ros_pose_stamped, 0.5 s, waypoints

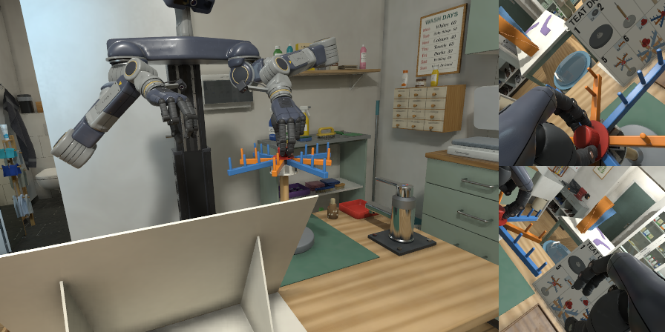R 465 -92 321, 31 9 -95, 85 41 32, 37, tips 15 21 124, 24 72 125, 7 72 125, -10 40 66, -21 39 59. L 505 156 265, -1 0 -100, -99 16 1, 21, tips 16 -28 124, 23 -64 125, 6 -63 125, -10 -41 57, -22 -41 51. Base. Camera 1178 -178 402, -92 32 -23, 34 94 -5
right_pose: {position: {x: 0.4648, y: -0.0919, z: 0.3215}, orientation: {x: 0.528, y: 0.834, z: 0.123, w: 0.108}}
right_gripper: {position: 0.0368}
right_thumb: {thumb_x: 0.0151, thumb_y: 0.0205, thumb_z: 0.1244}
right_index: {index_x: 0.0242, index_y: 0.0724, index_z: 0.1253}
right_middle: {middle_x: 0.0065, middle_y: 0.0723, middle_z: 0.1253}
right_ring: {ring_x: -0.0096, ring_y: 0.0400, ring_z: 0.0662}
right_little: {little_x: -0.0215, little_y: 0.0394, little_z: 0.0594}
left_pose: {position: {x: 0.5052, y: 0.1563, z: 0.2646}, orientation: {x: 0.648, y: -0.761, z: -0.004, w: 0.001}}
left_gripper: {position: 0.0209}
left_thumb: {thumb_x: 0.0163, thumb_y: -0.0277, thumb_z: 0.1241}
left_index: {index_x: 0.0232, index_y: -0.0638, index_z: 0.1251}
left_middle: {middle_x: 0.0060, middle_y: -0.0633, middle_z: 0.1249}
left_ring: {ring_x: -0.0097, ring_y: -0.0414, ring_z: 0.0567}
left_little: {little_x: -0.0217, little_y: -0.0412, little_z: 0.0514}
base: {forward: 0.0000, left: 0.0000, turn_left: 0.000}

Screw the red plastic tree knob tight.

right_pose: {position: {x: 0.4649, y: -0.0926, z: 0.3214}, orientation: {x: 0.528, y: 0.833, z: 0.123, w: 0.107}}
right_gripper: {position: 0.0367}
right_thumb: {thumb_x: 0.0153, thumb_y: 0.0211, thumb_z: 0.1244}
right_index: {index_x: 0.0242, index_y: 0.0723, index_z: 0.1252}
right_middle: {middle_x: 0.0066, middle_y: 0.0724, middle_z: 0.1252}
right_ring: {ring_x: -0.0096, ring_y: 0.0400, ring_z: 0.0663}
right_little: {little_x: -0.0213, little_y: 0.0394, little_z: 0.0591}
left_pose: {position: {x: 0.5056, y: 0.1558, z: 0.2649}, orientation: {x: 0.352, y: -0.936, z: 0.001, w: 0.005}}
left_gripper: {position: 0.0061}
left_thumb: {thumb_x: 0.0172, thumb_y: -0.0573, thumb_z: 0.1123}
left_index: {index_x: 0.0211, index_y: -0.0488, index_z: 0.1200}
left_middle: {middle_x: 0.0051, middle_y: -0.0491, middle_z: 0.1189}
left_ring: {ring_x: -0.0107, ring_y: -0.0424, ring_z: 0.0557}
left_little: {little_x: -0.0214, little_y: -0.0413, little_z: 0.0509}
base: {forward: 0.0000, left: 0.0001, turn_left: 0.000}
